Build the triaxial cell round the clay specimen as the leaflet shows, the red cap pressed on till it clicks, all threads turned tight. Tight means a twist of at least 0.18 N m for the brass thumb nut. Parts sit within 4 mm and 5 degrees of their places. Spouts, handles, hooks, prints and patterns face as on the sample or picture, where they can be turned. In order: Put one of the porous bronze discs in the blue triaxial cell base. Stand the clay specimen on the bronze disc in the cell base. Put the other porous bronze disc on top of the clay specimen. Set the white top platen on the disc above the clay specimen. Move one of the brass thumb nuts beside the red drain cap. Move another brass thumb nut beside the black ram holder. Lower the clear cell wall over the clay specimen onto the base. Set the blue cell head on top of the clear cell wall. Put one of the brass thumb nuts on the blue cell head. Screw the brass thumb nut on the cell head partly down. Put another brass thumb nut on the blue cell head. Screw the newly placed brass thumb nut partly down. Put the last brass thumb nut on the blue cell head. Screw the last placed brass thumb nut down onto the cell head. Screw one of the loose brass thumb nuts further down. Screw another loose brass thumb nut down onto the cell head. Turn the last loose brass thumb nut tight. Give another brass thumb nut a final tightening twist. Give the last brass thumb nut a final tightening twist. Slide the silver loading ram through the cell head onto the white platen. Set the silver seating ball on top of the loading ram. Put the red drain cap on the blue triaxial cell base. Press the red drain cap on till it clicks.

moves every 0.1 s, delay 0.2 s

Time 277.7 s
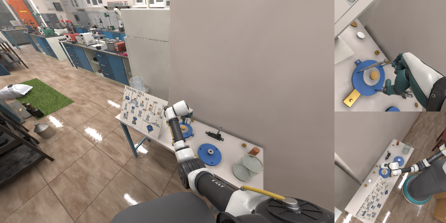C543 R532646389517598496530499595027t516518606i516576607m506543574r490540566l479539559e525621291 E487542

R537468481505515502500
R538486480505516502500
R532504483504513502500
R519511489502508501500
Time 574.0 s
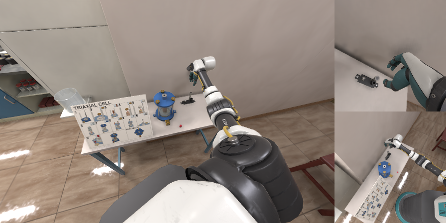C550 R549632430500600499480501598037t515521624i524572625m506573625r490540566l478539559e557595327 E465550

R499524498
R499513498
hold
hold
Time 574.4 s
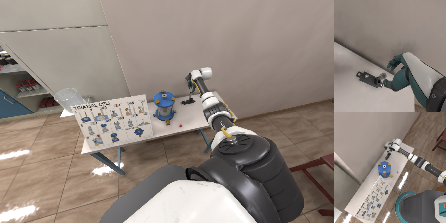C550 R549646430500600500480500598037t515521624i524572625m506573625r490540566l478539559e554598326 E465550

hold
hold
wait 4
R500505497
R500513497
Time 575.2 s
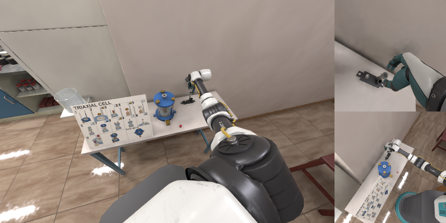C550 R549647430500600500480500598037t515521624i524572625m506573625r490540566l478539559e553598326 E465550

R499517497
R499513498
R500506498
hold
